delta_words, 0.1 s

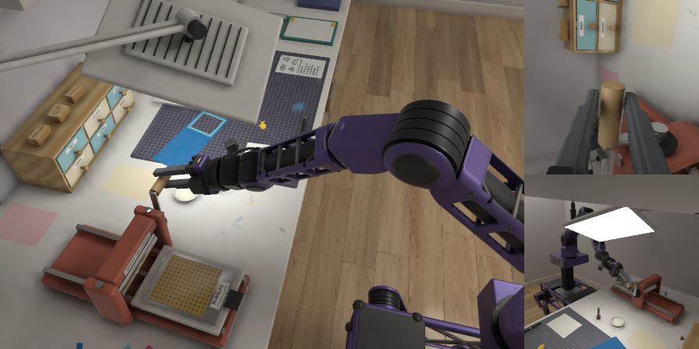R -218 721 636, -85 43 30, 40 90 -14, 26. Camera 891, 0 74 67, 100 0 0

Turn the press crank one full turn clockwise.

R left 2 down 1 away 1 tipaway 0 close 1
